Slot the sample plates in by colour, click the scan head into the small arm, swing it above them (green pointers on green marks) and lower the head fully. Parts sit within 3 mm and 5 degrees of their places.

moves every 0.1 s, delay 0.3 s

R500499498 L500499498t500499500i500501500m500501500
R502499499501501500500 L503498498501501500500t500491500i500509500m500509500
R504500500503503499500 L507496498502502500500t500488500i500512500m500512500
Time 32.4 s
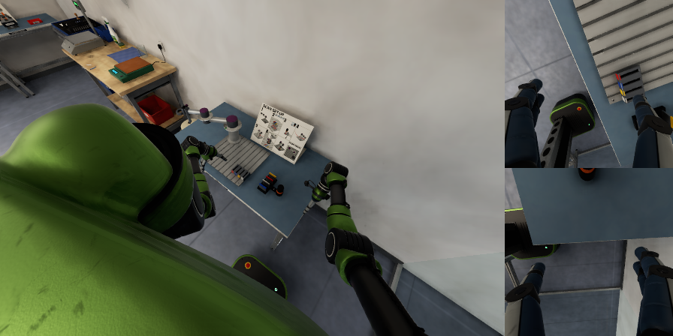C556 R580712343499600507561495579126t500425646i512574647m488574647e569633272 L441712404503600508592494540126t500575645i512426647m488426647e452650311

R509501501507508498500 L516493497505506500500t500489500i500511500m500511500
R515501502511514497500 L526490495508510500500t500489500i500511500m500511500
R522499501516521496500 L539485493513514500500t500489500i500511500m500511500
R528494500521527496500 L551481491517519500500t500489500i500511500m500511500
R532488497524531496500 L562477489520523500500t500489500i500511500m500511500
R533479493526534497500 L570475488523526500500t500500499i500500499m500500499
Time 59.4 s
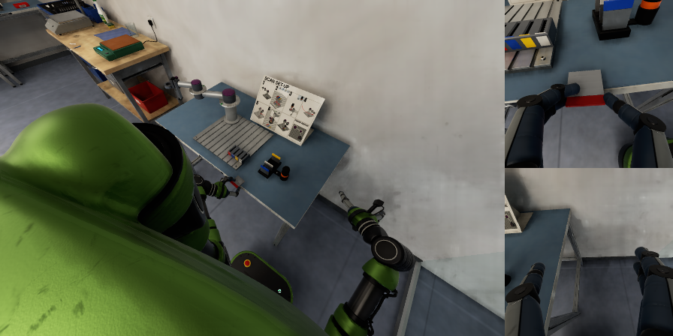C556 R606656316549558566580500440126t500425646i512574647m488574647e546656204 L477704364556559558564513425039t500528643i512483642m488462646e469656267

L502463501499498500500t500484496i500499501m500529494
L505465504498492500500t500486497i500497502m500527495
L509473507495485501500t500486497i500497501m500528494
L515482512493476502500t500487497i500497501m500525495
L519486517490468503500t500488497i500497501m500524496
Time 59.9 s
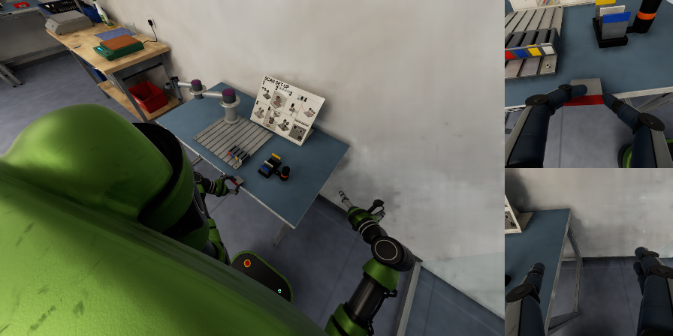C556 R606656316549557566580500440126t500425646i512574647m488574647e546656204 L477696365555560559565513425035t500527644i512488642m488461647e469656265

L522489520488463503500t500488497m500525495
L524489522488460503500t500489497i500498500m500526494
L525489523488458503500
L525488524488458503500
L525488524488460502500
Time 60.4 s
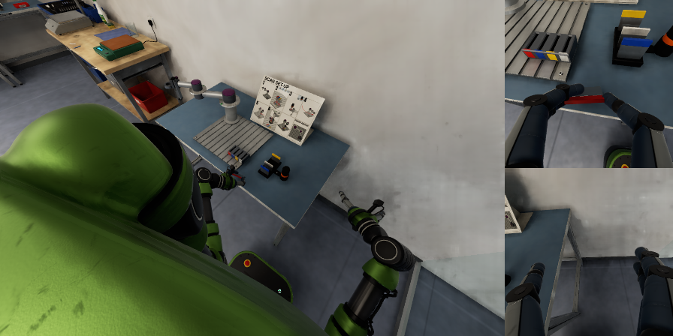C556 R606656316549557566580500440126t500425646i512574647m488574647e545656204 L483690371528570566588509453038t500528644i512484644m488462647e466654257

L523489523489463501500t500485497i500501500m500526495
L520493522489469498500
L516498520488474496500
L512501520487477493500
L509503520486479492500t500486496i500499500m500522495
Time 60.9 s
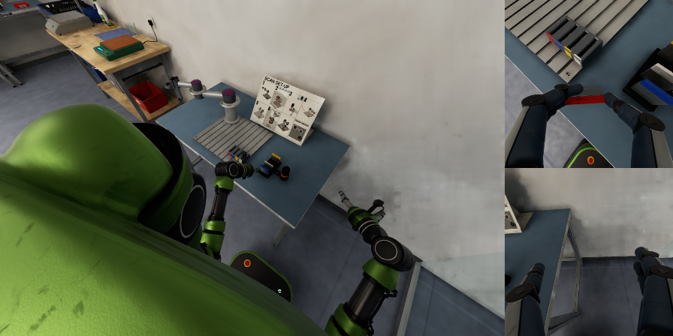C556 R606656316549557566580500440126t500425646i512574647m488574647e546656204 L491687380492581558600509500039t500529644i512484643m488463647e460656264

L508503520486480491500
L508504520486480491500t500488497i500498501m500521496
L508504520486480491500m500523495
L508504520486480491500m500524495
L508504520486481491500
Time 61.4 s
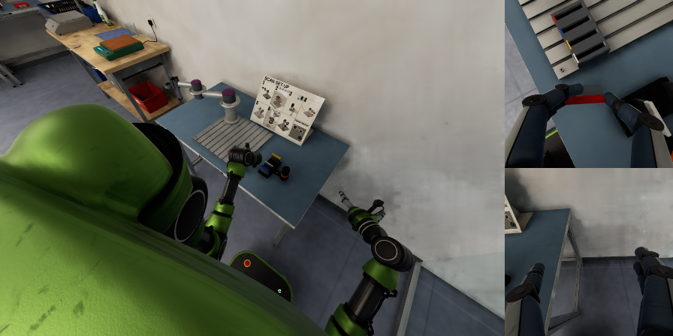C556 R606656316549557566580500440126t500425646i512574647m488574647e545656204 L496687388483591538595504532039t500529645i512484643m488463647e464657281

L507503518487483492500
L503502516492486495500
L499500513497490499500
L494499511503493504500
L490498510506496508500
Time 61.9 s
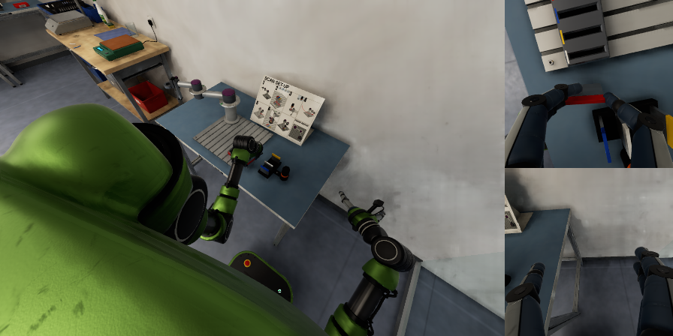C556 R606656316549558566580500440126t500425646i512574647m488574647e545656204 L499690395487598515583502556040t500529645i512483644m488463647e468655296

L488497510509497510500
L488497509510498512500
L490498508513499514500
L492498506515499517500
L493499504516500519500
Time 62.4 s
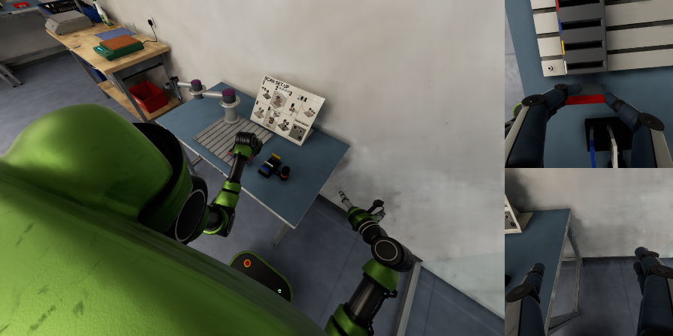C556 R606656316549557566580500440126t500425646i512574647m488574647e545656204 L497690401481597515576505564040t500529645i512483644m488463647e470654300

L494498503517500520500
L495498503517500520500
L495499503517500520500
L495499503517500520500
L495500503515501519500
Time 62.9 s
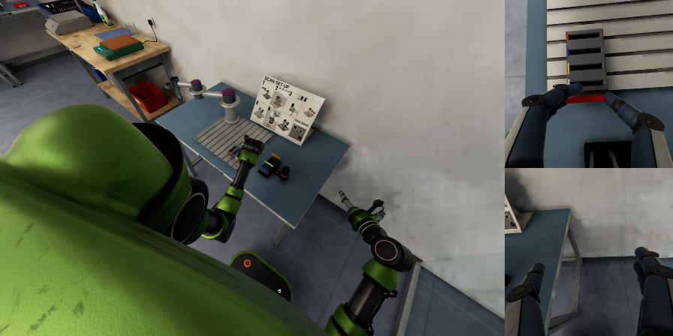C556 R606656316549558566580500440126t500425646i512574647m488574647e545656204 L493690404460586532574509567040t500529645i512483644m488463647e470655295

L497499501512501515500
L501497498508501509500
L507495493
L513492489501501500500
L517486491499502498500
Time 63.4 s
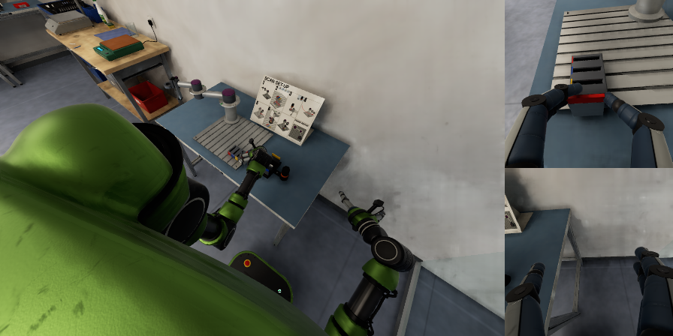C556 R606656316549558566580500440126t500425646i512574647m488574647e545656204 L491689406440564549571514569040t500529645i512483644m488463647e470656291

L518479498498504498500
L516472511497507497500
L512469524497511498500
L504475541498515498500
L496485552499518499500
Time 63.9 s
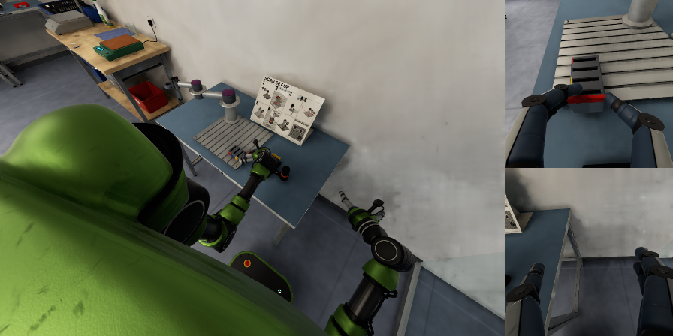C556 R606656316549557566580500440126t500425646i512574647m488574647e545656204 L496685404440561552572513568040t500529645i512483644m488463647e470656290

L490492557500518499500
L488496554500517499500
L490497543500513499500
L493498530500510499500
L496498516
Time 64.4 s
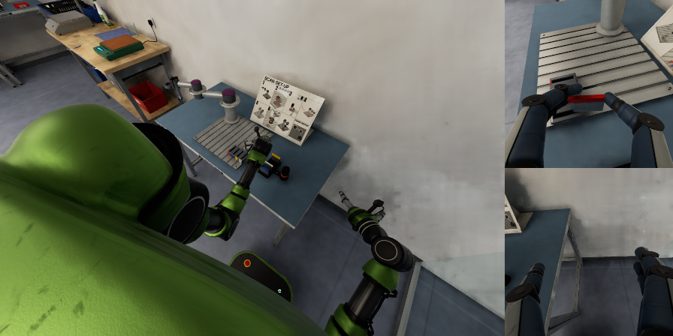C556 R606656316549557566580500441126t500425646i512574647m488574647e545656204 L498678419452564560584514552040t500529645i512483644m488463647e473654299

L498498507501503500500
L499499501
hold
hold
L497496497500499500500
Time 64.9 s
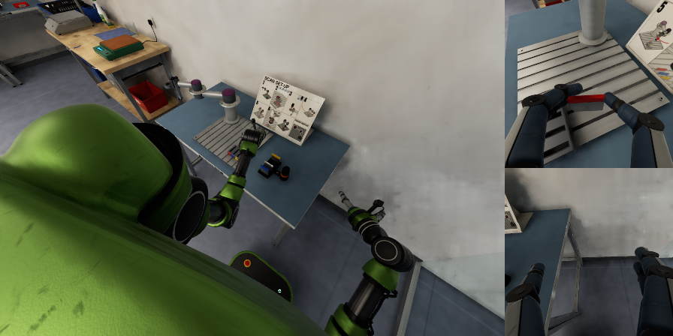C556 R606656316549558566580500440126t500425646i512574647m488574647e545656204 L495677432461565566591513540040t500529645i512483644m488463647e473652307

L493494496500497501500
L483494492501492502500
L473496488502488503500
L462498483503482504500
L455499480504479504500
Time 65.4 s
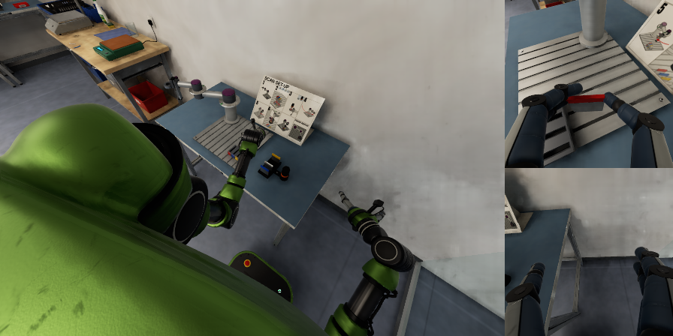C556 R606656316549558566580500440126t500425646i512574647m488574647e545656204 L494677432461564566590513541040t500529645i512483644m488463647e473652307

L456502480504479504500
L461505482503482504500
L473508487502487503500
L484511492502492502500
L493508496501496501500
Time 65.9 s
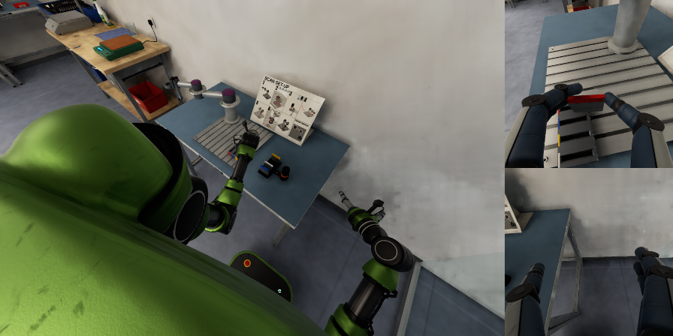C556 R606656316549557566580500440126t500425646i512574647m488574647e545656204 L480676426444560557578515561040t500529645i512483644m488463647e471654302

hold
L499501498
hold
hold
hold
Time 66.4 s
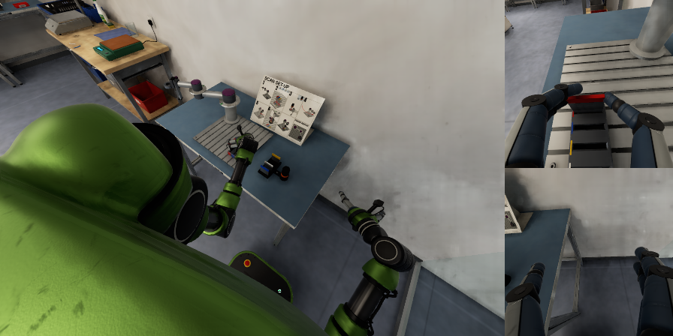C556 R606656316549558566580500440126t500425646i512574647m488574647e545656204 L473680422436557551570516570040t500529645i512483644m488463647e470654299

L500500499
L500501499
L500503499
L500504499501500500500t500489498
L500505499
L500504499
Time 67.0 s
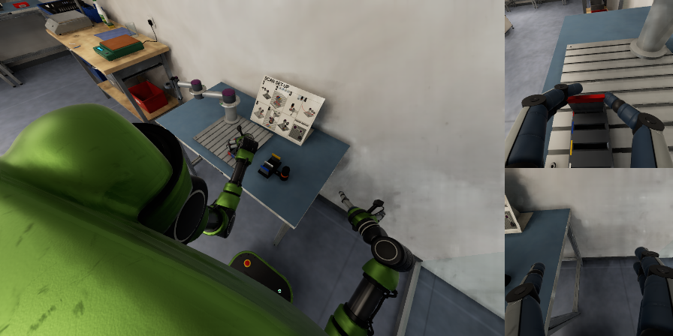C556 R606656316549557566580500440126t500425646i512574647m488574647e545656204 L472680422436557551570516570040t500529645i512483644m488463647e470654299

L500503499
Li500499500m500521495
Lm500520495
Lt500489497
Li500499500m500521495
